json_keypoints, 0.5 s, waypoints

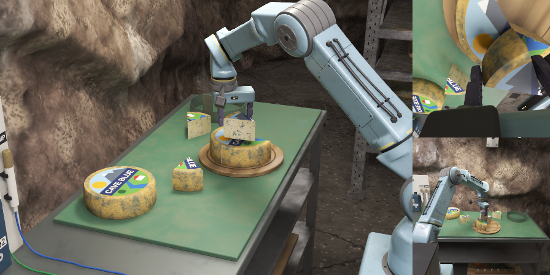R 587 -274 136, 0 1 -100, -88 -47 0, 62. Camera 100 1099 733, 33 -85 -40, -93 -36 -1
{"arm": {"points": [587.4, -275.2, 256.0, 623.0, -255.2, 136.1, 551.0, -293.3, 136.0]}}

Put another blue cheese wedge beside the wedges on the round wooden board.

{"arm": {"points": [621.5, -382.4, 255.4, 658.4, -386.7, 135.5, 585.3, -375.7, 135.4]}}
